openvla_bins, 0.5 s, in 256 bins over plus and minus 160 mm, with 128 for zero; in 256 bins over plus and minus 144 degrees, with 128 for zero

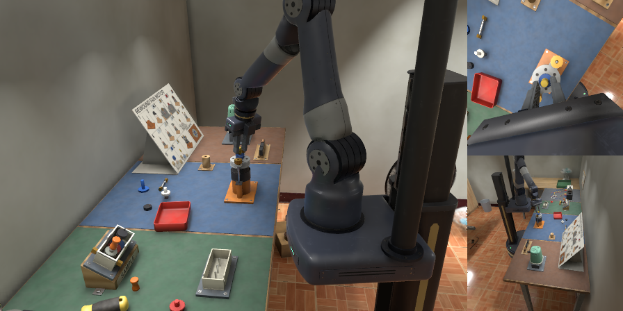R 22 -24 1289, -10 82 57, 81 -27 52, 24. Base. Camera 668, -5 -91 -40

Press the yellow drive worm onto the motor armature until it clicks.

126 73 103 128 128 128 138 128 128 128
